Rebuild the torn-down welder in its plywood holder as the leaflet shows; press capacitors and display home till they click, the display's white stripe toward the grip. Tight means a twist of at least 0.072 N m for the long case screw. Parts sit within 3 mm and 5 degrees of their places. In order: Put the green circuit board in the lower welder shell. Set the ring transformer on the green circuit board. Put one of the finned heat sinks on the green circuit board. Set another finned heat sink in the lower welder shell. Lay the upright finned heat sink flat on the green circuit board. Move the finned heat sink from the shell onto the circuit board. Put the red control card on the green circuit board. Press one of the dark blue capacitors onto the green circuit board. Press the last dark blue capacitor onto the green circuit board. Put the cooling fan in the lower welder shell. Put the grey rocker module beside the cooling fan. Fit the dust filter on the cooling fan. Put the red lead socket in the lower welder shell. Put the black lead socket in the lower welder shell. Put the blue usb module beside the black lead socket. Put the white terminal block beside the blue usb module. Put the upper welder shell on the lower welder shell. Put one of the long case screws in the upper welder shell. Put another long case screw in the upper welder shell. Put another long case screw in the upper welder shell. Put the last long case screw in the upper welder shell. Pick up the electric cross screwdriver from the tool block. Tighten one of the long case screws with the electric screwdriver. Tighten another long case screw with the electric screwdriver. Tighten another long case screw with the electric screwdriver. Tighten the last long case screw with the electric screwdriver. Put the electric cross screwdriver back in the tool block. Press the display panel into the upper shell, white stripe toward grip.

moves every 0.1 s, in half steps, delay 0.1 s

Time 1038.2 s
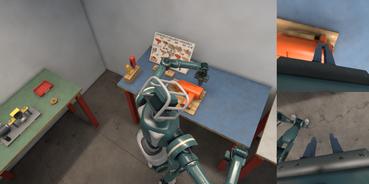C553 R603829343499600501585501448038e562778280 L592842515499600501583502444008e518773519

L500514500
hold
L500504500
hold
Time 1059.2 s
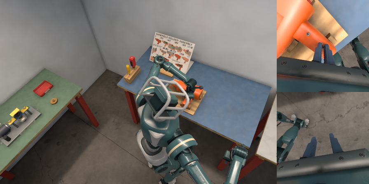C553 R603829343499600501585501448038e562778280 L563845479499600498493498400008e506772525

hold
L500502500500500500515
hold
hold
hold
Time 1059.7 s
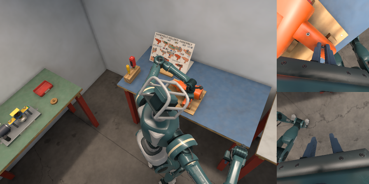C553 R603829343499600501585501448038e562778280 L563845479499600498493498400016e506772525

L500500500
hold
L498494504
L495484506
L479474521500496500540e466486510
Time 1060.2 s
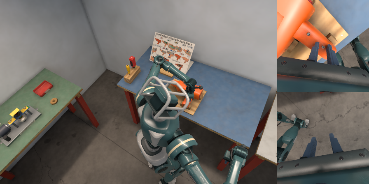C553 R603829343499600501585501448038e562778280 L563844479499600498493498400023e505772525

L453470541500492500540e434486516
L432470560500486500538e403492521
L424472567500482500500
L423474569500480500500
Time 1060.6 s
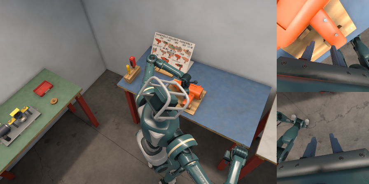C553 R603829343499600501585501448038e562778280 L554839487500600498499498400046e492770529

L422474573500478500500
L420472572501480503500
L419472574501480503500
L422474573502480501500
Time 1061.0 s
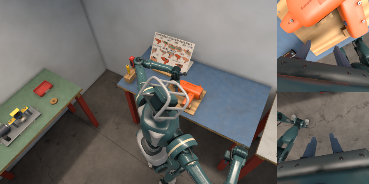C553 R603829343499600501585501448038e562778280 L535832505500600498515498401066e466774529

L422474573502478501500
L422474573501480503500
L421474575501480503500
L421472575502480501500e438538463
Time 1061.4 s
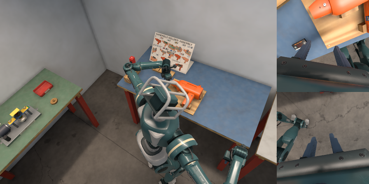C553 R603829343499600501585501448038e562778280 L518826520500600498530498405066e445781523

L421472575502478501500
L421474575499478502500
L420474576501478503500
L421472575502480501500e466494474
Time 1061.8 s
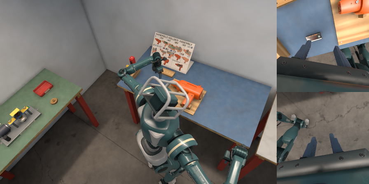C553 R603829343499600501585501448038e562777280 L503821534500600498543498410066e433788515

L421472575502480501500e470474479
L420472576501480503500e477468484
L420472576501480503500e480466486
L421472575502480501500e485462490
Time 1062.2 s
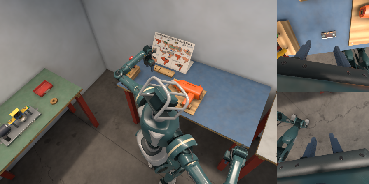C553 R603829343499600501585501448038e562778280 L483814552500600498558499419066e427785510

Re499496502 L421470575502478501500e492458494
L421472575502478501500e499458497
L422472577501480503500e509454504
L422472577501480503500e516456508
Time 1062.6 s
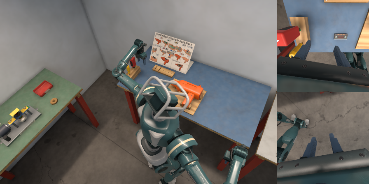C553 R603829343499600501585501448038e562777280 L468809565500600499569499427066e425777509

L424474576502480501500e527460518
L429478572502482501500e532468520
L437486565502484501500e539474526
L455502547502486501500e530482520
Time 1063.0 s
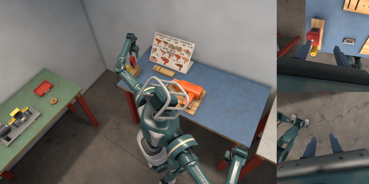C553 R603829343499600501585501448038e562778280 L452803581500600499578499438066e430768512

L477520524502490501500e512500508
L493522510502494501500e500504500
hold
hold
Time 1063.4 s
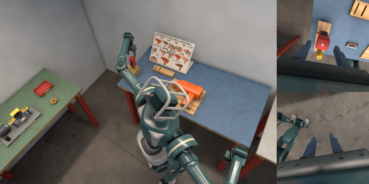C553 R603829343499600501585501448038e562778280 L445805587500600499583500444066e434767515

hold
hold
L500502500
hold
hold
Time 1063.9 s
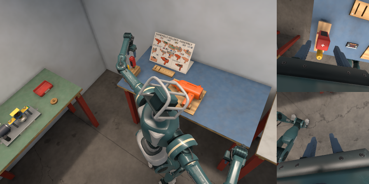C553 R603829343499600501585501448038e562778280 L445806587500600500583500445066e433767515

hold
L499514497
L499528493
L499528493500498500500
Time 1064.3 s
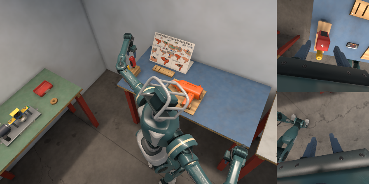C553 R603829343499600501585501448038e562778280 L445808587499600500583500444066e433767514

L498524495
L499534497
L501550498
L500548500
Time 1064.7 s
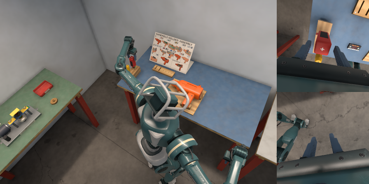C553 R603829343499600501585501448038e562778280 L445815586499600500584500445066e431767512

L500536500
L502526501
L500520500
hold
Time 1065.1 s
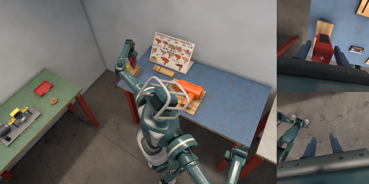C553 R603829343499600501585501448038e562778280 L445822586499600500584500445066e430768512

L500502500
hold
L500500500500500500460
L500500500500500500460
L500500500500500500460
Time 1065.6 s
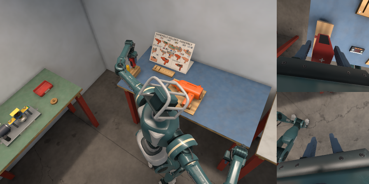C553 R603829343499600501585501448038e562778280 L445823586499600500584500445062e430768512

L500500500500500500460
L500500500500500500460
L500500500500500500490
L500500500500500500490
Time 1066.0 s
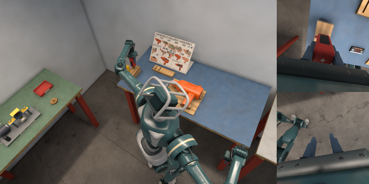C553 R603829343499600501585501448038e562778280 L445823586499600500584500445042e430768512

L500500500500500500490
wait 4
L500486500
L500468500
L498440499
L500414500e509494504
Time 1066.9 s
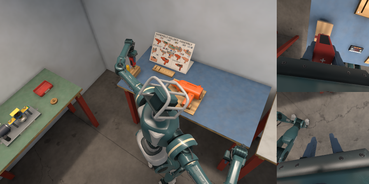C553 R603829343499600500585501448038e562778280 L445821586499600500584500445042e430768512

L500398500502506501500
L501392498500510500500e523474512
L511396492500516500500e526448506
L528404485500522500500e523430494
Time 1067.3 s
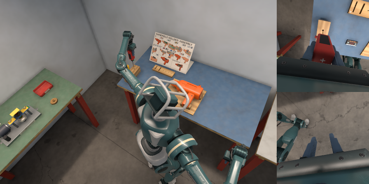C553 R603829343499600500585501448038e562777280 L445800586499600500582500442042e433764514

L554422471500526500500e514428480
L576448459500526500500e503434470
L587478451500524500500e496444467
L589498446500524500500e493464474
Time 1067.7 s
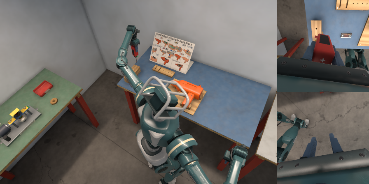C553 R603829343499600500585501448038e562778280 L458784579499600500568501427042e436750510

L591508447498524499500e495484484
L593508448499524497500
L594508446499524497500
L594506446501524498500
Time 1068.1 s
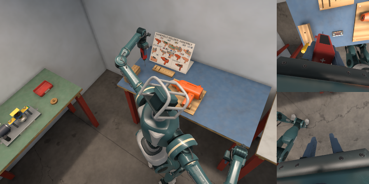C553 R603829343499600500585501448038e562777280 L477785568499600500554500416042e436744507

L594506446500524500500
L593508448500524500500
L594508446498524499500
L594508446499524497500
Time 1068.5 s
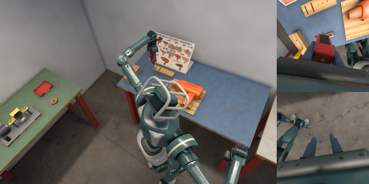C553 R603829343499600500585501448038e562777280 L495787558498600500540501408042e439743509

L593508448501524498500
L593506448501526498500
L593506448498526499500
L592506450499524497500
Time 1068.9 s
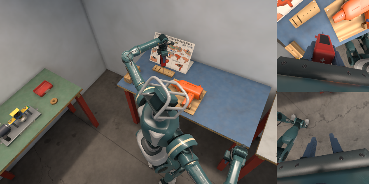C553 R603829343499600500585501448038e562777280 L517789545498600500520500402042e449740513

L593508448501524498500
L590508449501524498500e570478503
L583512454499522497500
L570516463499518497500
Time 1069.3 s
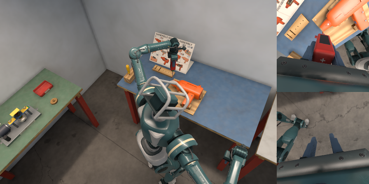C553 R603829343499600500585501448038e562778280 L537792534498600500502500400042e463735514

L542520478499514497500
L518522491501510498500
L503514499
hold
